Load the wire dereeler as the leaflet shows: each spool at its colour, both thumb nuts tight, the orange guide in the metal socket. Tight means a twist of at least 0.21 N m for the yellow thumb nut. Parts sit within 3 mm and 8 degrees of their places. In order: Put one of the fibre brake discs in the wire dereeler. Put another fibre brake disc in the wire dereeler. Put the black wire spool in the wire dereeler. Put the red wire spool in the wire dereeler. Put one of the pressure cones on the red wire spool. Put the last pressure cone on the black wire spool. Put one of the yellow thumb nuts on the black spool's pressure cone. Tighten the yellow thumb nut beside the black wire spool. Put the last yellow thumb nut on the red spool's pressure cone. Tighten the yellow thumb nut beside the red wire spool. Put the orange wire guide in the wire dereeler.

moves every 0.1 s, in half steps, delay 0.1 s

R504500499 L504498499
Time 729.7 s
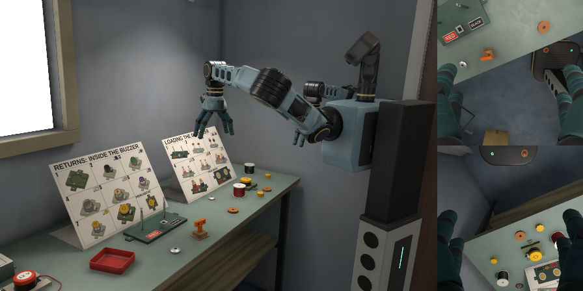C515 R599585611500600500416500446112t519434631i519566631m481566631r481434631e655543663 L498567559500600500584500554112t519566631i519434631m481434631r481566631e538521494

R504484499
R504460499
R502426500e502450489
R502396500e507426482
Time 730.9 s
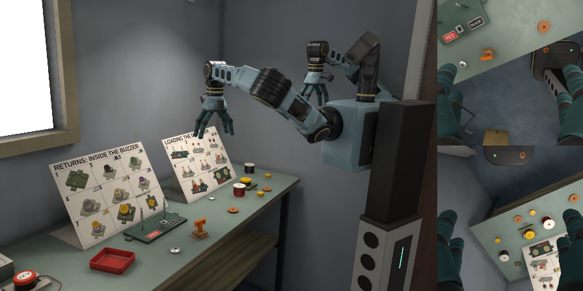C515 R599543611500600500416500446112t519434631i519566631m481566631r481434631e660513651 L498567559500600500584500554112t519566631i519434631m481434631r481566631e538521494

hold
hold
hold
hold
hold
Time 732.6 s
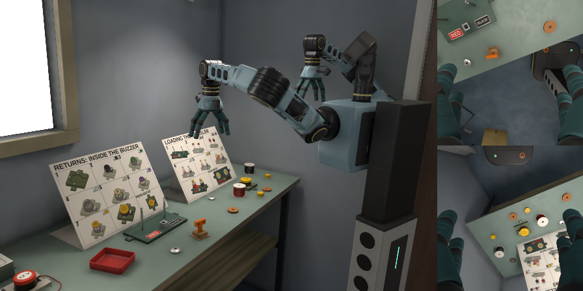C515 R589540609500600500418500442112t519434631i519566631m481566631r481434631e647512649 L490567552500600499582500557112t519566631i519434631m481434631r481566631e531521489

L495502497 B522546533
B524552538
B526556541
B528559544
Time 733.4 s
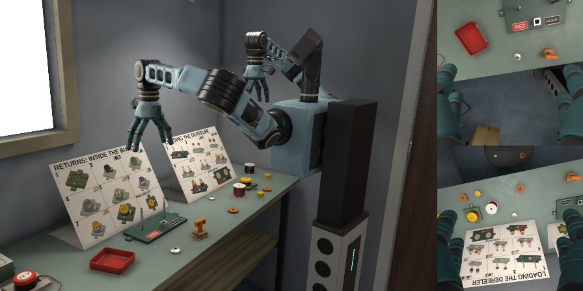C515 R526540584500600500434500425112t519434631i519566631m481566631r481434631e575512638 L443568506501600500566500575112t519566631i519434631m481434631r481566631e500521454

B526556541
B524551538
B522546533
B519539528
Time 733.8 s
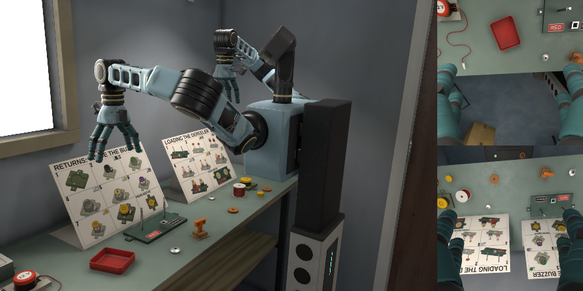C515 R500540567500600500443500418112t519434631i519566631m481566631r481434631e543512627 L426567481501600500558500582112t519566631i519434631m481434631r481566631e488521436

B515531522
B511522517
B506513510
hold
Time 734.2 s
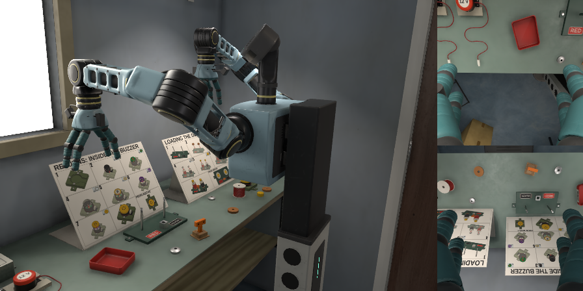C515 R489540559501600500447500415112t519434631i519566631m481566631r481434631e528512620 L419568468501600500553500585112t519566631i519434631m481434631r481566631e483521427

hold
hold
hold
hold
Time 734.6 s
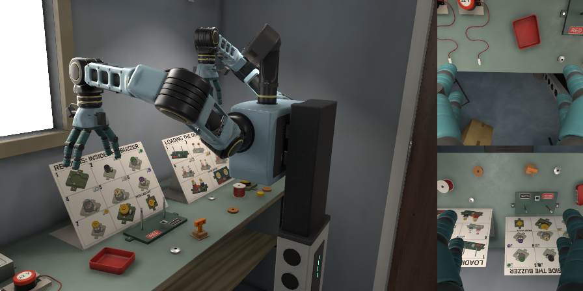C515 R490540559500600500447500415112t519434631i519566631m481566631r481434631e528512620 L420567469500600500553500585112t519566631i519434631m481434631r481566631e483521427

hold
hold
hold
hold
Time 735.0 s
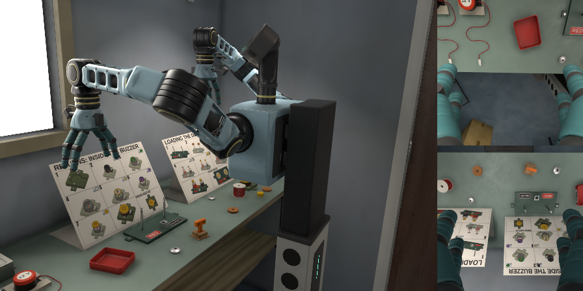C515 R489540559500600500447500415112t519434631i519566631m481566631r481434631e528512620 L420567468500600500553500585112t519566631i519434631m481434631r481566631e483521427

hold
hold
hold
R502500500
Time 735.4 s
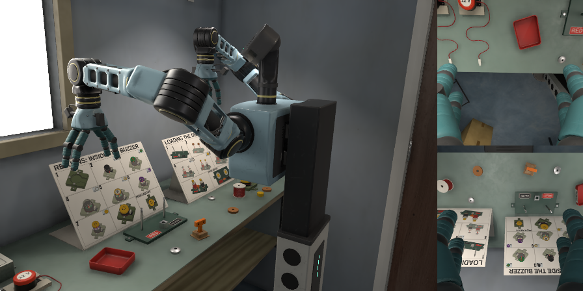C515 R489540559500600500447500415112t519434631i519566631m481566631r481434631e528512620 L420567469500600500553500585112t519566631i519434631m481434631r481566631e483521427

R498504500497494505500
R488510500494488511500e504504509
R475520499492476520500e507508517
R462528495489466529500e513510524
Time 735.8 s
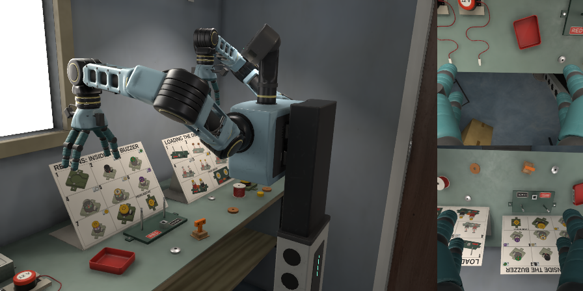C515 R487542559496600498451496413112t519434631i519566631m481566631r481434631e528512621 L420567469500600500553500585112t519566631i519434631m481434631r481566631e483521427

R448532494487452539500e517516533
R437534492488440551500e522522541
R429530491488428565500e530526549
R421522491493418579500e537532556
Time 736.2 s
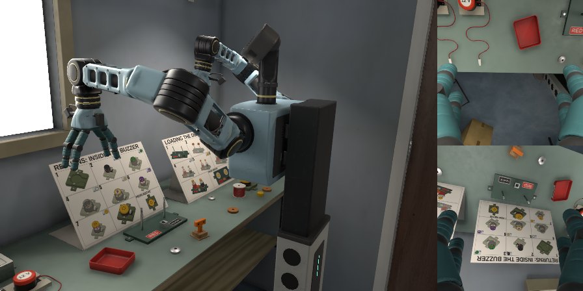C515 R477547557475596487481482404112t519434631i519566631m481566631r481434631e531515626 L420567469500600500553500585112t519566631i519434631m481434631r481566631e483521427

R417504492498412594500e544538561
R415478494503410611500e553544565
R419440503509416629500e565552571
R429392520512426644500e579558572
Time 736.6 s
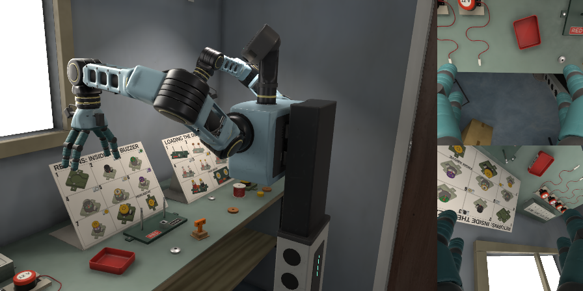C515 R462545556439572467535487407112t519434631i519566631m481566631r481434631e538521636 L420567469501600500553500585112t519566631i519434631m481434631r481566631e483521427

R450342546517440660500e593566572
R484302574521452671500e609570566
R529288598528464674500e622576560
R579308611539470670500e632578548
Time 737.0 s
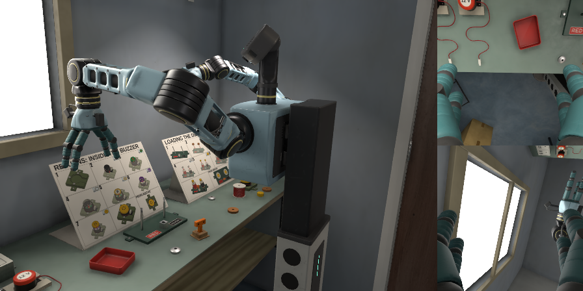C515 R455517564415510449551537422112t519434631i519566631m481566631r481434631e553531646 L420567469501600500553500585112t519566631i519434631m481434631r481566631e483521427

R623356607558474660500e637580534
R650424593581476643500e640578520
R659502575603478621500e642576505
R651582566622482594500e640570489
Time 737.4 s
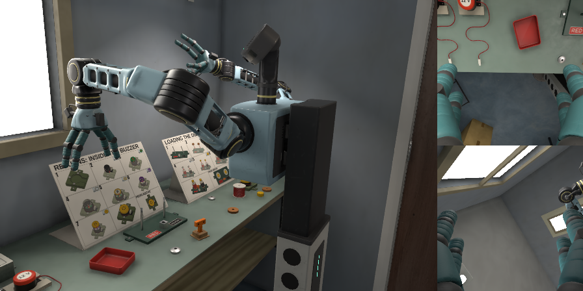C515 R472498578430469436515582445112t519434631i519566631m481566631r481434631e570539650 L420567469501600500553500585112t519566631i519434631m481434631r481566631e483521427

R634656570639488563500
R617712587647494533500
R608746617649500504500
R613758649644506476500
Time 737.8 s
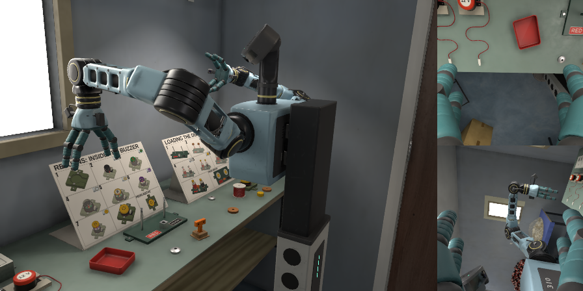C515 R495526590441507420482596521112t519434631i519566631m481566631r481434631e598551645 L420567469501600500553500585112t519566631i519434631m481434631r481566631e483521427

R626752675635514451500
R649730689624520433500
R672698691609524420500
R690660679593528415500
